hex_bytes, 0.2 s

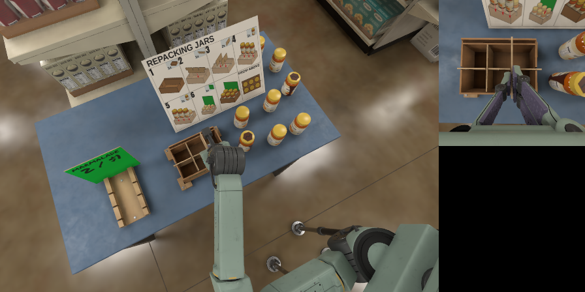R -31 713 230, -20 90 39, 89 1 46, 2. Base. Camera 823, 0 94 33, 100 0 0

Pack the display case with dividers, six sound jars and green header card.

7F88008447FC7CB814FFF800800800
